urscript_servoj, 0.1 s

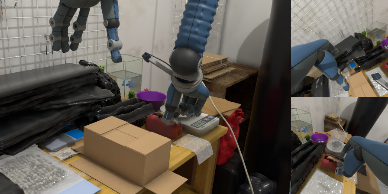R joints 104 -11 17 98 88 57 17, 631 -236 65, 31 -4 -95, 2 -100 5, 5, tips 29 53 176, 32 97 178, 11 70 120, -19 65 106. L joints 131 -5 25 98 83 25 -76, 747 36 318, 0 0 -100, -100 0 0, 154, tips 26 17 196, 37 -167 198, 7 -168 200, -22 -169 194. Torso joints 342. Camera 99 626 493, 57 -75 -33, -78 -62 6
servoj([1.8220, -0.1846, 0.2957, 1.7065, 1.5285, 0.9900, 0.2951]) # right
rq_move(247) # right
set_thumb([0.029, 0.053, 0.176]) # right
set_index([0.032, 0.097, 0.178]) # right
set_middle([0.011, 0.070, 0.120]) # right
set_ring([-0.019, 0.065, 0.106]) # right
servoj([2.2948, -0.0863, 0.4395, 1.7048, 1.4544, 0.4357, -1.3233]) # left
rq_move(0) # left
set_thumb([0.026, 0.017, 0.196]) # left
set_index([0.037, -0.167, 0.198]) # left
set_middle([0.007, -0.168, 0.200]) # left
set_ring([-0.022, -0.169, 0.194]) # left
set_torso([0.342])

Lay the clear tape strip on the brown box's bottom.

servoj([1.8057, -0.1867, 0.2909, 1.6937, 1.5225, 0.9882, 0.2995]) # right
set_index([0.032, 0.098, 0.178]) # right
set_middle([0.011, 0.070, 0.119]) # right
servoj([2.2945, -0.0862, 0.4396, 1.7044, 1.4553, 0.4356, -1.3243]) # left
